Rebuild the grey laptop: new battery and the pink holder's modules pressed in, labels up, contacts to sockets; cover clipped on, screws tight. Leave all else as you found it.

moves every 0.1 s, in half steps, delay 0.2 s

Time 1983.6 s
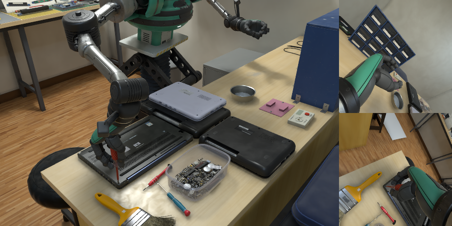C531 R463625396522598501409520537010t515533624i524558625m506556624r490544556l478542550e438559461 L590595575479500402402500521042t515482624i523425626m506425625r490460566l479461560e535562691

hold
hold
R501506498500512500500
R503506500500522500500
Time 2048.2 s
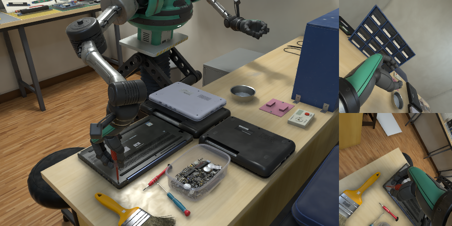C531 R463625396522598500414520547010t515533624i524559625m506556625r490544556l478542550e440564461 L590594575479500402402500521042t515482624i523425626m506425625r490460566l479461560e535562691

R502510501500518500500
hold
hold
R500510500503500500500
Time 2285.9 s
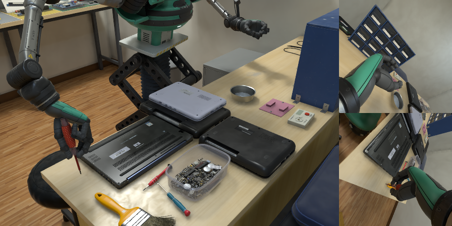C531 R436619399507584447579527554007t516535624i524558625m506556625r490544556l478542550e415528479 L590594575478500402402500522042t515482624i523425626m506425625r490460566l479461560e535562691

R481522511480500474500
R483522512480500474500
R484524510479500475500
R485524509480500476500
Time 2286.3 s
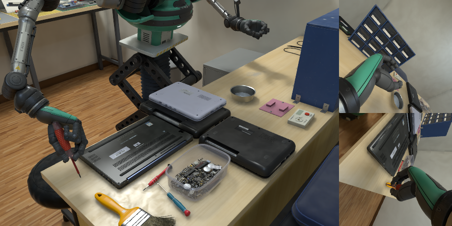C531 R433623401524572435584518551007t516535624i524558625m506556625r490544556l478542550e408534485 L590594575478500402402500522042t515482624i523425626m506425625r490460566l479461560e535562691

R487524507482500478500
R488524506482500478500
R489524504484500479500
R489524504485500480500
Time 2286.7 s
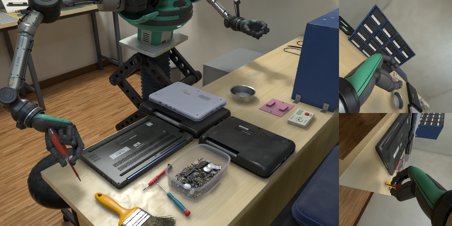C531 R430628402535557425587511549007t516535623i524558625m506556625r490544556l478542550e405544489 L590594575478500402402500522042t515482624i523425626m506425625r490460566l479461560e535562691

R492524504487500482500
R493522502487502484500
R492520501489502486500e505558509
R494518501492500488500e507558513
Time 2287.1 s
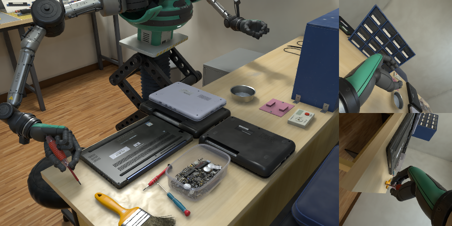C531 R429632403542542420588503548007t516535623i524558625m506556625r490544556l478542550e405556490 L590594575478500402402500522042t515482624i523425626m506425625r490460566l479461560e535562691

R499512502495500493500
hold
hold
R500500500500500500500
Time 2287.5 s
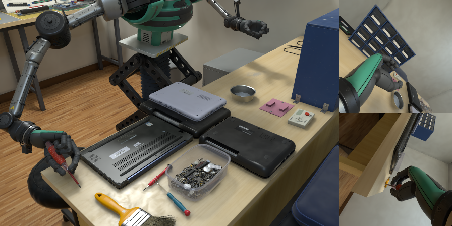C531 R428635403545535418588500548007t516535623i524558625m506556625r490544556l478542550e406566492 L590594575478500402402500522042t515482624i523425626m506425625r490460566l479461560e535562691

Rt500513496m500494497
hold
hold
R503502500496500499500
R506506499493500497500e504526508
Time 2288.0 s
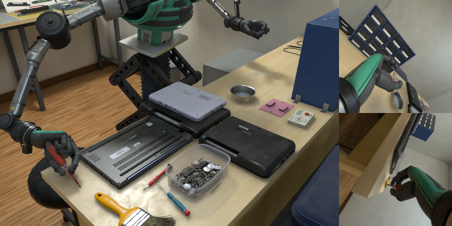C531 R428635403545535418588500548007t516535624i524557625m506556625r490544556l478542550e406566492 L590594575479500402402500521042t515482624i523425626m506425625r490460566l479461560e535562691

R507510498491500495500e508532509
R507510498491500495500e509530508
R507508498493500497500e509528505
R507508498493500497500e509528508
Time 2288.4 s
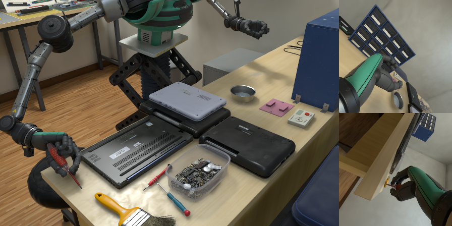C531 R429636403545530416588500548007t516534624i524557625m506556625r490544556l478542550e407571493 L590594575479500402402500521042t515482624i523425626m506425625r490460566l479461560e535562691

R507508498491500495500e512528504
R507510498492500494500e516528503
R508508496494500495500e516526500
R507508498493500497500e513524500
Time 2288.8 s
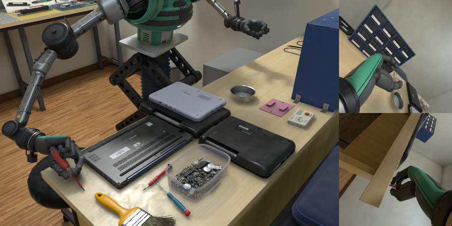C531 R430638402546523414588500548007t516534624i524557625m506556625r490544556l478542550e409577494 L590595575479500402402500521042t515482624i523425626m506425625r490460566l479461560e535562691

R503508500e510518500
R503506500e507512501
R500504500e506508502
R500506500e506510502
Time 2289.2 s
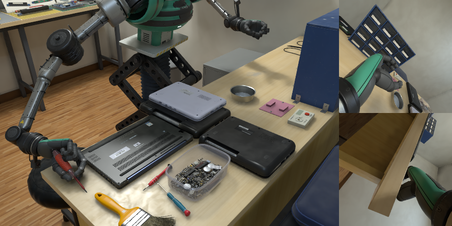C531 R432640402547518414588500548007t515534624i524557625m506556625r490544556l478542550e412582494 L590595575478500402402500522042t515482624i523425626m506425625r490460566l479461560e535562691

R500506500e504510501
R500500500500500500500e497496500
Re496492499
R498500499502500501500
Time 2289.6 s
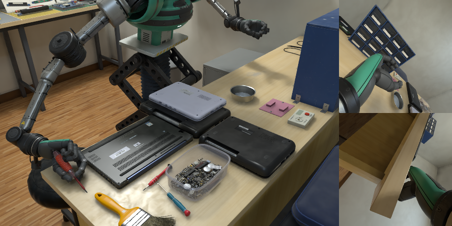C531 R432640402547517413588500548007t515534624i524557625m506556625r490544556l478542550e413584495 L590595575479500402402500521042t515482624i523425626m506425625r490460566l479461560e535562691

hold
R500500500t502514496
hold
hold
R500502503500500500500
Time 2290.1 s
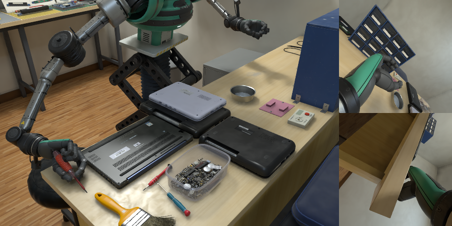C531 R432640402547517413588500548007t515534624i524557625m506556625r490544556l478542550e413583494 L590595575479500402402500521042t515482624i523425626m506425625r490460566l479461560e535562691

R503504505498500499500e502510510
R503504505497500497500e505512509
R503504505e505514509
R503504503497500500500e505514507
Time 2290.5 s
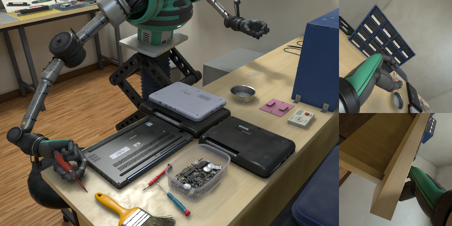C531 R432640402547516413588500547007t515534624i524557625m506556625r490544556l478542550e413584495 L590594575479500402402500521042t515482624i523425626m506425625r490460566l479461560e535562691

R502504501496500499500e509512502
R500504500e510512498
R500506500498500499500
R500500500500500500500
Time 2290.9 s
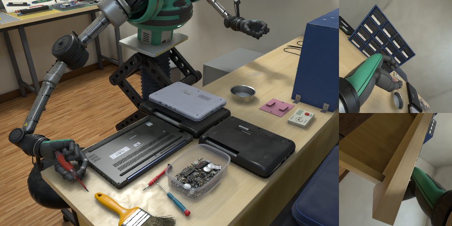C531 R433641403547512413588500547007t516534624i524557625m506556625r490544556l478542550e414587496 L590594575479500402402500521042t515482624i523425626m506425625r490460566l479461560e535562691

hold
hold
hold
hold
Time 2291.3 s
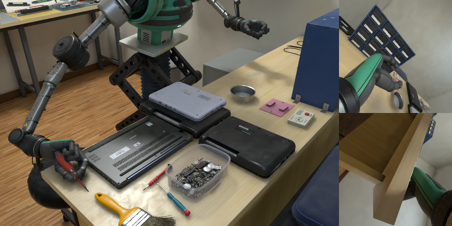C531 R433641403547512413588499548007t516534624i524557625m506556625r490544556l478542550e415587496 L590595575479500402402500521042t515482624i523425626m506425625r490460566l479461560e535562691

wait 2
R498500496497500500500
R497500495
R495500493
R495500493
hold
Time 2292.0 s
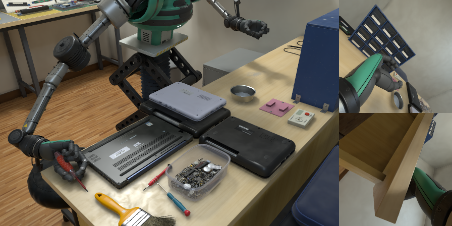C531 R432641403547511413588500548007t516534624i524557625m506556625r490544556l478542550e416588495 L590595575479500402402500521042t515482624i523425626m506425625r490460566l479461560e535562691

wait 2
Rt501507498i498495498m500497498
Rt500501500i500499500m500499500
Rt500499500i500501500m500501500
Rt500499500i500501500m500502500
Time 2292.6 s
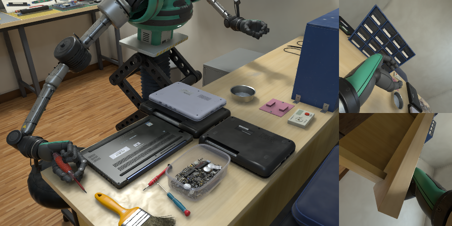C531 R432641402547511413588500548008t516534624i524558625m506556625r490544556l478542550e417588494 L590594575479500402402500521042t515482624i523425626m506425625r490460566l479461560e535562691

Rt500498500i500502500m500502500
Rt500498500i500502500m500503500
Rt499497500i500502500
R498500499
hold
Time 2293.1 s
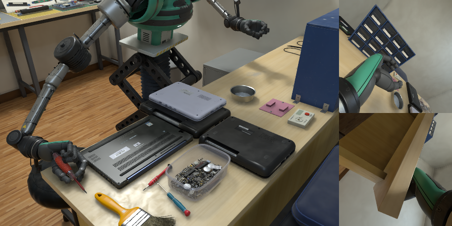C531 R432641402547511413588500548014t516531624i524560625m506559625r490544556l478542550e417588494 L590594575479500402402500521042t515482624i523425626m506425625r490460566l479461560e535562691

R500500500
hold
R500500500
Rt500500499
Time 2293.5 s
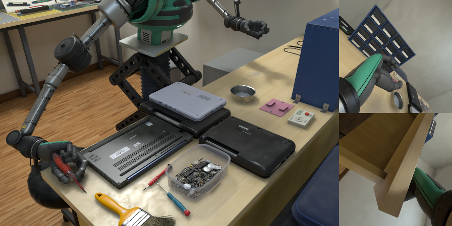C531 R431641402547511413588500548017t516529624i524562625m506561625r490544556l478542550e417588493 L590594575479500402402500521042t515482624i523425626m506425625r490460566l479461560e535562691

R498500499t500501499
Rr500501500
hold
hold
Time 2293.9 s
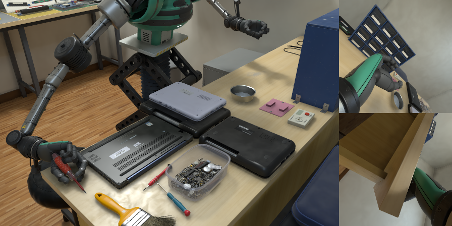C531 R431641402547511413588500548017t516529623i524562625m506561625r490544556l478542550e417588493 L590595575479500402402500521042t515482624i523425626m506425625r490460566l479461560e535562691

hold
Rt499497501i500504500m500505500r500498502l500499501
Rt499489501i500510500m500511500r500499503l500499503
Rt499481500i500515500m500516500r500498504l501498506
Rt499480499i499514500m500514500r500496506l500499503
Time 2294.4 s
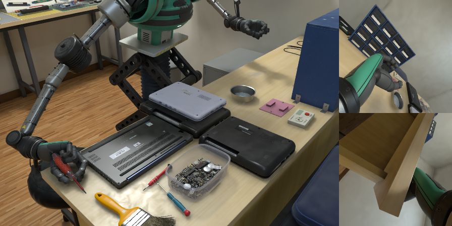C531 R431641402547511413588500548018t516529624i524563625m506562625r490544557l478542551e417588493 L590594575479500402402500521042t515482624i523425626m506425625r490460566l479461560e535562691

Rt499484499r500497505l501497503
Rt500494500l501498503
Rt500500501i500501500r500500502
Rt500503501r500500502
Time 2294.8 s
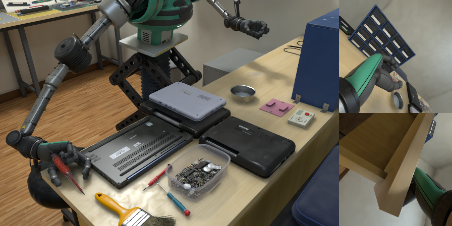C531 R431641402547511413588500548057t515507623i524579625m506579625r490540563l478540556e417588493 L590594575479500402402500521042t515482624i523425626m506425625r490460566l479461560e535562691

R498498499t500504500l500501501
Rt500504500e507508501
Rt500504500l500501501
Rt500503500l500500501
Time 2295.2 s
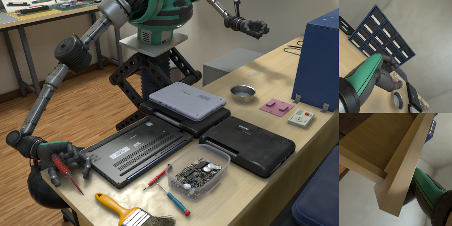C531 R431641401547511413588500548057t515508624i524580625m506580625r490540565l479538558e417588493 L590594575479500402402500521042t515482624i523425626m506425625r490460566l479461560e535562691

R500500497t500503500
hold
hold
hold
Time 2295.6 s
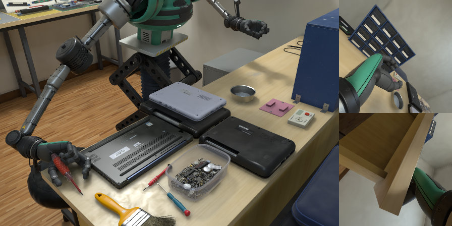C531 R431641401547511413588500548053t515512624i524580625m506580625r490540566l479539560e419589493 L590595575479500402402500521042t515482624i523425626m506425625r490460566l479461560e535562691

Rt500503500i500497500m500498500
R500500503t500509500i500492500m500492500
R502500504t500501500i500499500m500498500
Rt500506500i500498500m500498500r500500499l500500499
R502498501t500511498i500496499m500497499r500500497l501500497
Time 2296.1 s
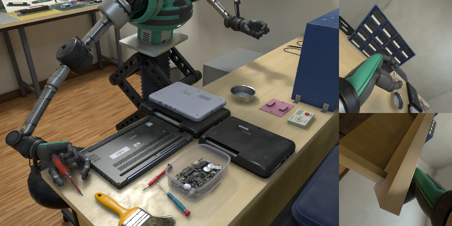C531 R431641401547511413588500548042t516518624i524575625m506575625r490540566l479539560e419589493 L590595575479500402402500521042t515482624i523425626m506425625r490460566l479461560e535562691

R503500503t501516497i499492499m500493498
R503500503r500500497l501501497
Rt500509498i500494499m500494499r500500497l501500497
Rt499507499i500495499m500495500r500500497l500500498
